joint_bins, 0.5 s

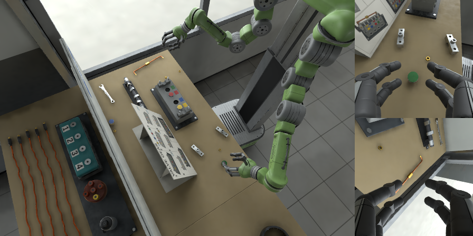R joints 26 -16 37 107 40 -105 27, 522 -378 200, 64 -18 -75, 71 -23 67, 40, tips 18 -28 146, 18 28 147, -18 27 146, -18 -28 147. L joints 48 8 60 15 88 -129 23, 478 402 92, 27 -65 -71, -92 -39 0, 46, tips 18 31 146, 18 -31 147, -18 -31 147, -18 31 147. Torso joints 749. Base. Camera 866 548 1119, -20 -41 -89, -92 38 3

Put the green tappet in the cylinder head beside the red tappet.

128 128 128 128 128 128 128 81 128 128 128 128 128 128 128 128 128 128 128 128 120 135 95 137 110 158 104 92 128 128 128 128 128 128 128 128 128 128 128 128 128 128 128 128
